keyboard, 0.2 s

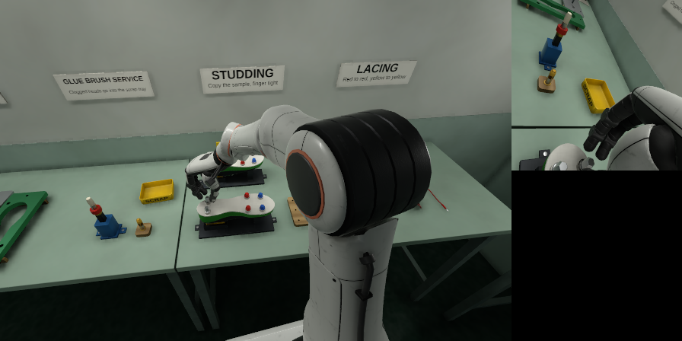R -168 605 551, 1 100 1, -87 0 50, 22, tips 21 45 177, 34 88 178, 9 88 178, -14 57 94, -30 56 84. Base. Camera 761, 0 67 75, 100 0 0

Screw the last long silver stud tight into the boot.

> a1 w1 q16
